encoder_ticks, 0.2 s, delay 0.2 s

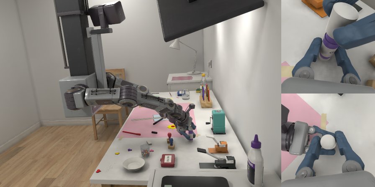R joints 94 4 47 51 8 -20 110, 585 7 96, 41 58 -71, 82 -57 1, 24. L joints 70 10 58 41 -19 -19 95, 583 10 34, 53 -76 -37, -82 -57 0, 22. Torso joints 423. Base. Camera 552 -1230 612, -18 95 -24, 98 16 -9
3121,2093,2588,2634,2142,1821,3301,24,2845,2166,2712,2510,1831,1837,3132,22,423,0,0,2048

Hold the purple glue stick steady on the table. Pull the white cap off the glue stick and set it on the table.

3165,2111,2597,2677,2162,1819,3312,0,2842,2163,2713,2506,1831,1837,3132,0,423,0,0,2048
